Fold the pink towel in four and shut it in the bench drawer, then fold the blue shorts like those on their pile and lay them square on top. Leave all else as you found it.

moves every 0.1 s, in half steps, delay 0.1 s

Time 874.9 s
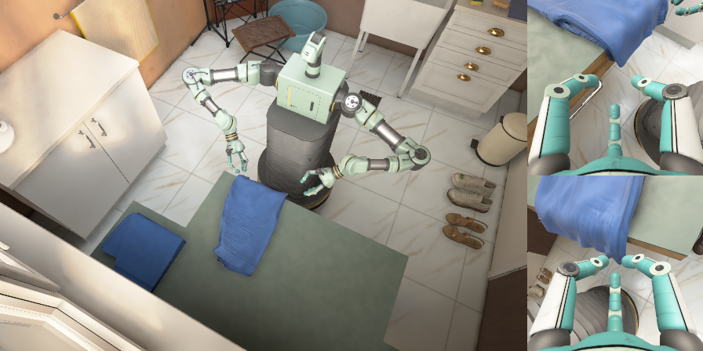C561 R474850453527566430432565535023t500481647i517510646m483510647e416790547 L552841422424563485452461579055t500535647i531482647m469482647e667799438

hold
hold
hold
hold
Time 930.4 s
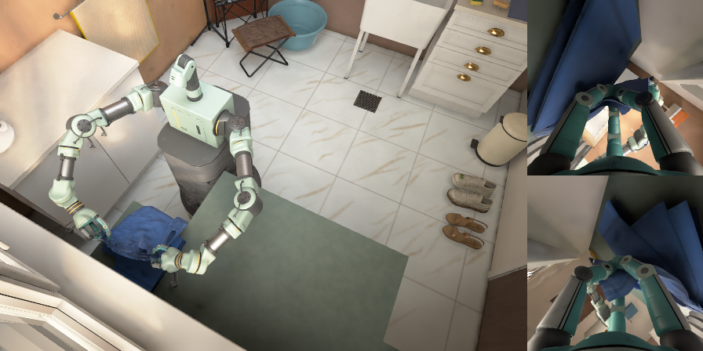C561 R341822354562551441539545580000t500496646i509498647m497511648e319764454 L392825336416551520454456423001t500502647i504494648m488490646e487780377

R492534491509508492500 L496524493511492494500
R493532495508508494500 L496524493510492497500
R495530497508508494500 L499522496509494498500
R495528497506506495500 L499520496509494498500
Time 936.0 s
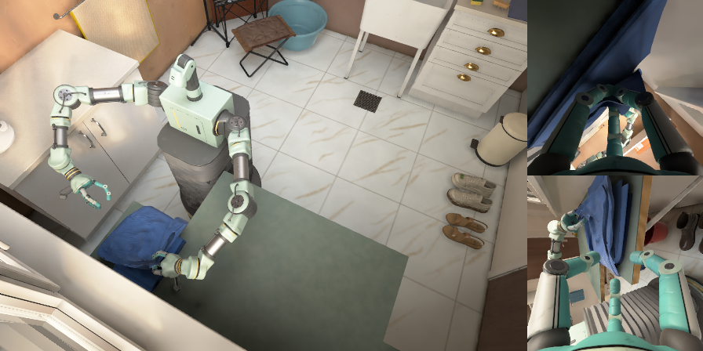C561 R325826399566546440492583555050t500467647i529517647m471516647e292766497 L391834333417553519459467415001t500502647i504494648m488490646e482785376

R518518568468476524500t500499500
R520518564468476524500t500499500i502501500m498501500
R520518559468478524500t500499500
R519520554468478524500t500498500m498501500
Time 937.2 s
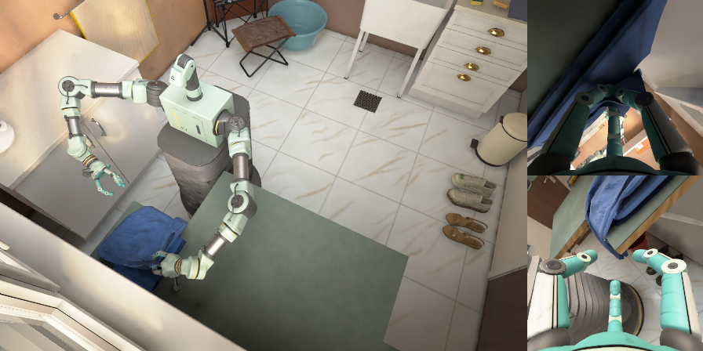C561 R334838423570542442445583493059t500463647i533519647m468519647e288776517 L391834333417553519459467415001t500502647i504494648m488490646e481785376

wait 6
R503498500
hold
hold
R509512508488494507500t500499500m499500500
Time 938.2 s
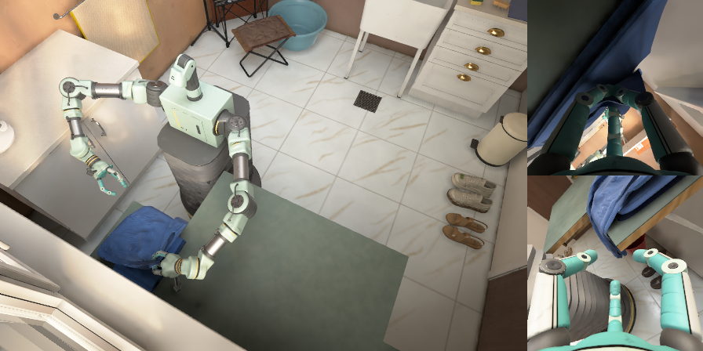C561 R335840424570541442443581489059t500463647i533519647m468519647e287776517 L391834333417553519459467415001t500502647i504494648m488490646e481785376

R517526517479488515500
R524540522471482521500t500499500
R524544522468480524500t500499500i501501500m499501500
R524546519467478522500t500499500
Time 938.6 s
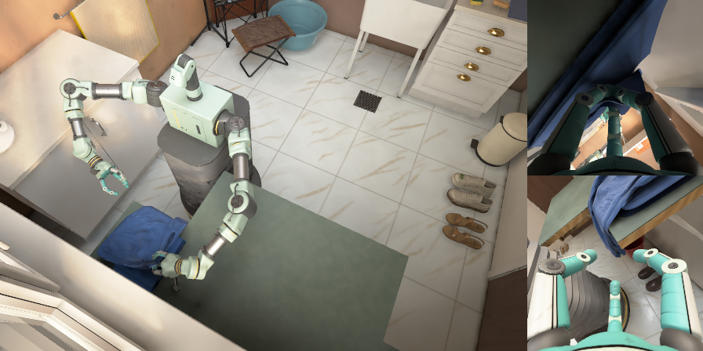C561 R337844426571541442438575476060t500462647i533519647m467519647e287780517 L391834333417553519459467415001t500502647i504494648m488490646e481785376

R524548516467478522500t500498500i502501500m498501500
R526550515467478522500t500499500
R524550514466480525500t500499500
R523548509466480525500t500499500
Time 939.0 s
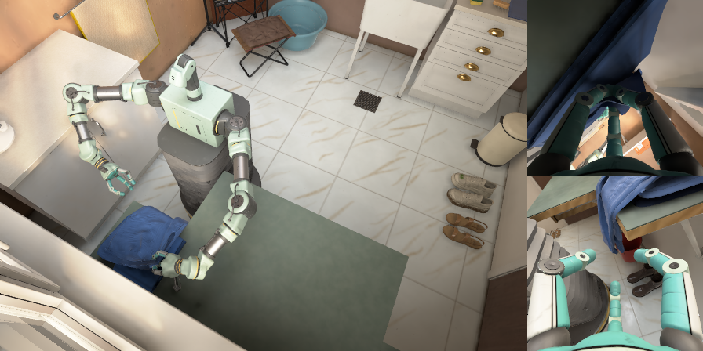C561 R341852429573539444434560456064t500460647i534520647m465520647e287787517 L391834333417553519459467415001t500502647i504494648m488490646e481785376

R521548506466480525500i501501500m499501500
R520544502465478524500t500499500
R518544500467478522500t500499500i502501500m499501500
R519540497467480522500t500499500
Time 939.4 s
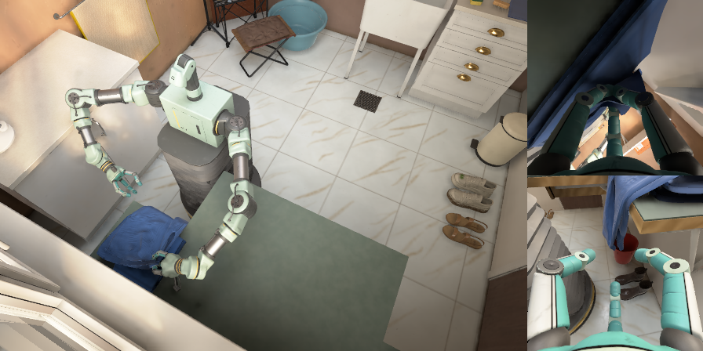C561 R344859429574539445432544441065t500459647i535521647m465520647e287792515 L391834333417553519459467415001t500502647i504494648m488490646e481785376

R519540495467480522500t500499500m499501500
R521538491465480524500t500499500e506532469
R521538488464480522500t500499500m499501500e508532465 Le489498499
R521538485464482522500t500499500m499500500e509534461
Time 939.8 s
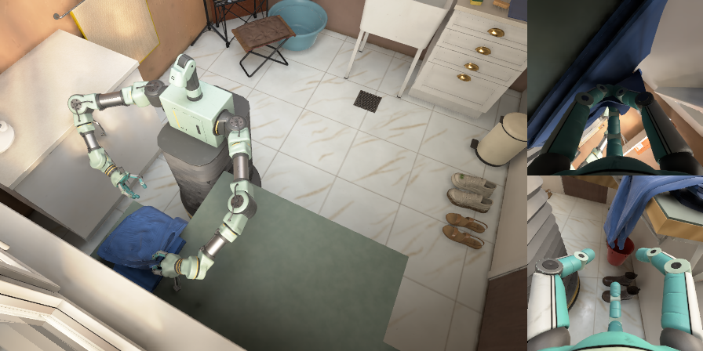C561 R347867428575538446437520425068t500458647i536521647m464521647e288799510 L391834333417553519459467415001t500502647i504494648m488490646e481785376

R522538482464482522500t500499500i501501500m499500500e511534460
R523538481464482522500t500499500e511530460
R525536480464480522500t500499500i502501500m499501500e513530456
R526536478464480522500t500499500e514530454
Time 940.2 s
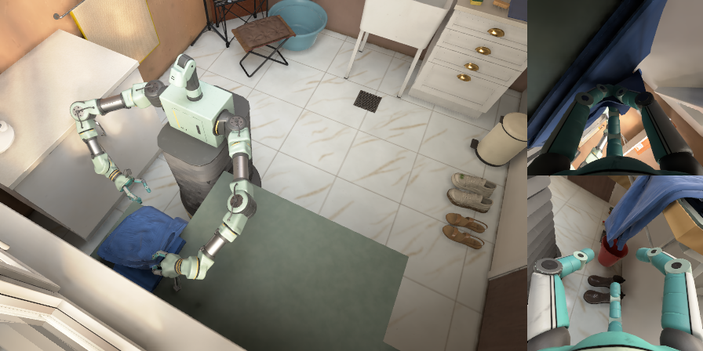C561 R350872426576536447443500418069t500457647i537522647m463521647e289803506 L391834333417553519459467415001t500502647i504494648m488490646e481784376

R526534478464480522500t500498500m498501500e515532456
R526532478464480522500t500499500e517530455
R526532478465480521500t500499500e518528456
R526530478465482521500e518524456
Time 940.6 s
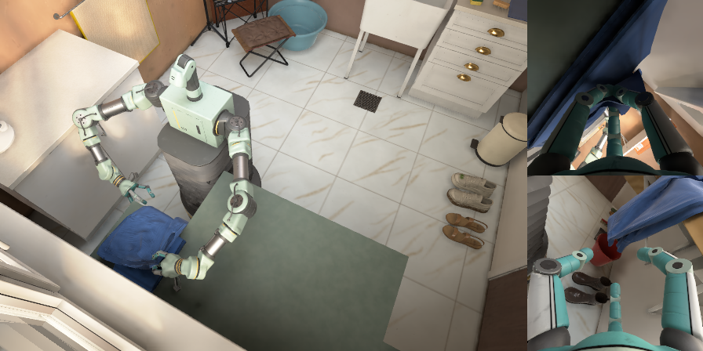C561 R354878422578535448454476414072t500456647i538522647m462522647e291807500 L391834333417553519459467415001t500502647i504494648m488490646e481784376

R528530477465482521500e520526455
R528528477464482522500e521530459
R526526478464480522500e521528462
R525522477463482521500e522526464
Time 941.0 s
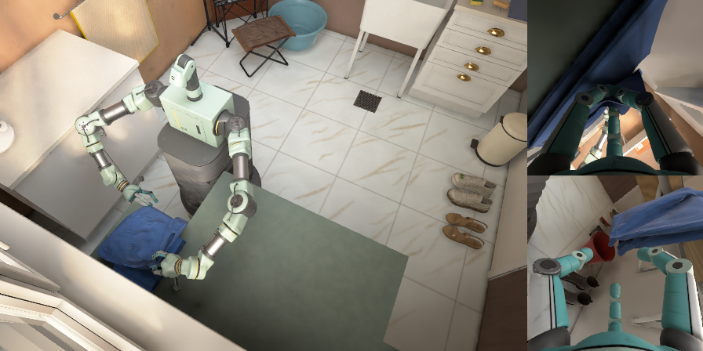C561 R358884418579535450467455417072t500456647i538522647m462522647e294812493 L391834333417553519459467415001t500502647i504494648m488490646e481784376

R525522477463482521500
R525520474463482521500
R525520474463482521500e523528468
R525518474463482521500e523522462
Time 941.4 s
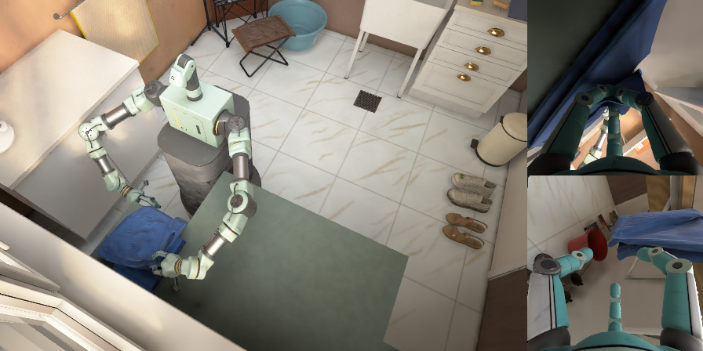C561 R362888414580534451482436426072t500456647i538522647m462522647e298816488 L391834333417553519459467415001t500502647i504494648m488490646e481784376

R524514475464484519500
R519510482475488513500
R511504491
R504500499495498504500
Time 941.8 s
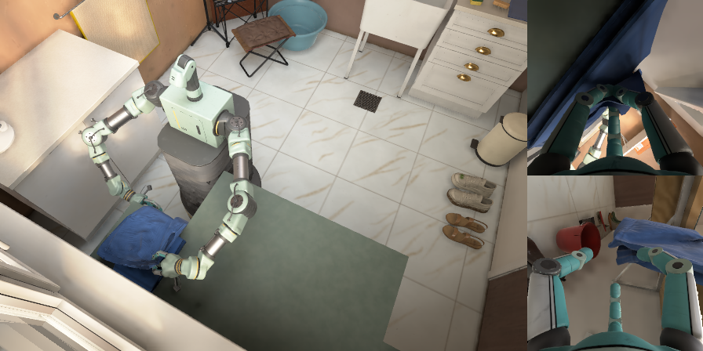C561 R366891410582533452496421439072t500456647i538522647m462522647e301819483 L391834333417553519459467415001t500502647i504494648m488490646e481784376

hold
hold
hold
R504494499499498498500t500496500i504502500m497502500
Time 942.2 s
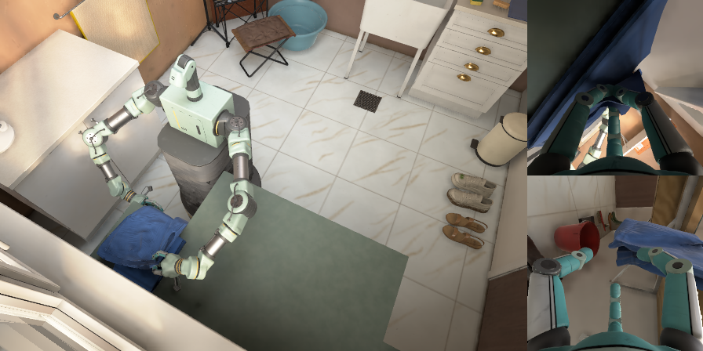C561 R366891410582533452498420440072t500456647i538522647m462522647e301820483 L391834333417553519459467415001t500502647i504494648m488490646e481784376

R510492497495498497500
R516490494491496495500t500494500i506503500m495503500
R519490495491496495500t500497500i503502500m497502500
R521492493493496495500t500494500i505503500m495503500
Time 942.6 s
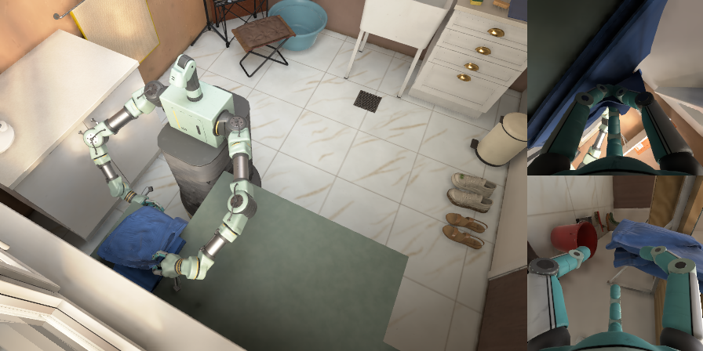C561 R368890409583530453497418443083t500450647i543525647m457525647e302821482 L391834333417553519459467415001t500502647i504494648m488490646e481784376

R525494492495498497500t500496500
R528496490t500494500i506503500m494503500e515508480
R531498487i504502499
R533498486
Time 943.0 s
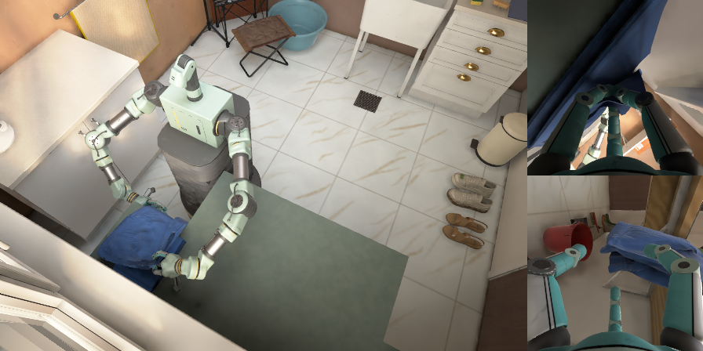C561 R372889407584527453496417445095t500444647i548528647m452528647e304822480 L391834333417553519459467415001t500502647i504494648m488490646e481784376

R534498485
R535496486
R534496485
R534498485
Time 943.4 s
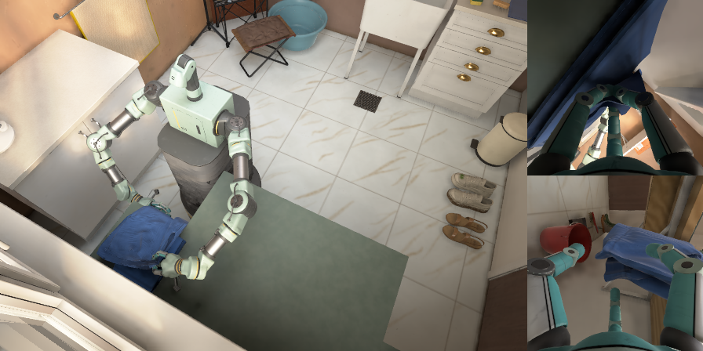C561 R377889405584527453496417445097t500444647i549528646m451528647e306824478 L391834333417553519459467415001t500502647i504494648m488490646e481784376

R534498485
R531498484
R531498484
R530498486e520500471
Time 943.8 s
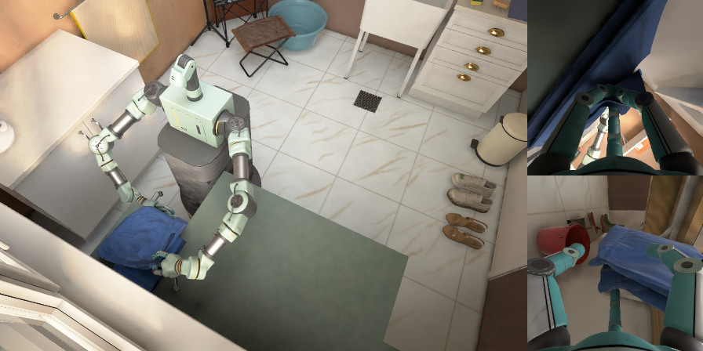C561 R382889402584527453496417445097t500444647i549528646m451528647e308825475 L391834333417553519459467415001t500502647i504494648m488490646e481784376

R528498487
R527498488
R525498490
R521498491
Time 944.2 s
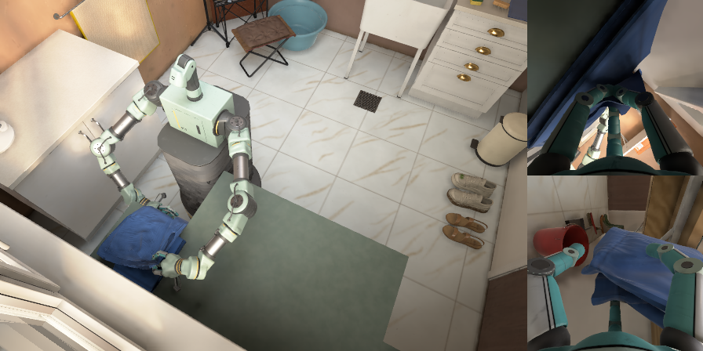C561 R387890400584527453496417445097t500444647i549528646m451528647e311825471 L391834333417553519459467415001t500502647i504494648m488490646e481784376

R519498492
hold
hold
hold
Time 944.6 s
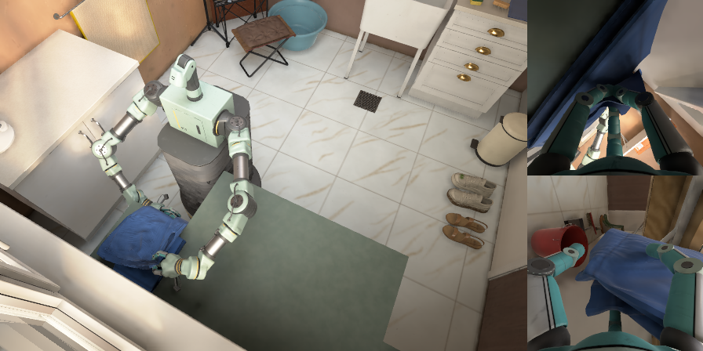C561 R389890398584527453496417445097t500444647i549528646m451528647e312826470 L391834333417553519459467415001t500502647i504494648m488490646e481784376

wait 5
Rt500509500i492496500m507496500
Rt500513500i489494500m510494500
Rt500512500i489494500m510494500
Rt500511500i489494500m510494500
Rt500511500i490494500m511494500
